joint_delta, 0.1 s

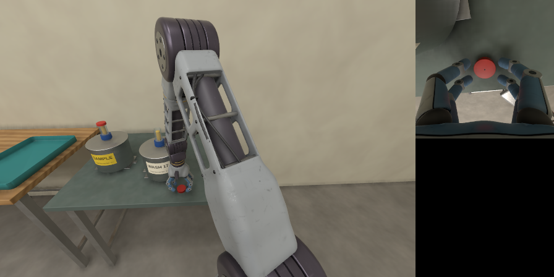R joints 14 39 118 0 23 121, 771 -118 25, 1 0 -100, -70 -72 0, 48, tips 18 -32 146, 18 32 147, -18 33 146, -18 -33 147. Torso joints 358. Base. Head -42 31. Camera 297 130 613, 64 -57 -52, -67 -75 0

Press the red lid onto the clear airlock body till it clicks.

R500510499500491500492t500504500i500495500m500495500r500505500 B500500500 E501500
